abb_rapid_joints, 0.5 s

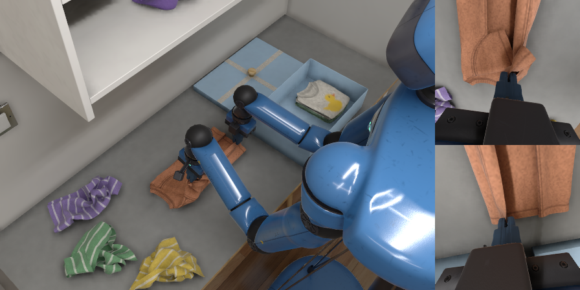R joints -11 18 88 -1 -102 -80, 550 -131 54, 7 0 -100, 100 0 7, 3. L joints -14 17 97 -2 -106 -80, 545 109 99, 14 0 -99, -99 5 -14, 3. Torso joints 696. Base. Camera -37 705 1333, 39 -48 -79, -77 -64 1
T_ROB_R: MoveAbsJ [-10.6,17.8,88.1,-0.7,-101.8,-79.6], vmax, fine, tool0;
T_ROB_R: g_MoveTo 2.7;
T_ROB_L: MoveAbsJ [-13.8,16.9,97.3,-2.1,-106.2,-79.7], vmax, fine, tool0;
T_ROB_L: g_MoveTo 2.6;
Set_torso [696.0];
Set_base [0.0,0.0,0.0];

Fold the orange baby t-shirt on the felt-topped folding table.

T_ROB_R: MoveAbsJ [-10.0,22.7,80.0,-0.5,-100.8,-80.1], vmax, fine, tool0;
T_ROB_R: g_MoveTo 4.6;
T_ROB_L: MoveAbsJ [-12.0,26.6,80.7,-0.7,-103.8,-90.4], vmax, fine, tool0;
T_ROB_L: g_MoveTo 3.8;
Set_base [0.1,0.2,0.0];
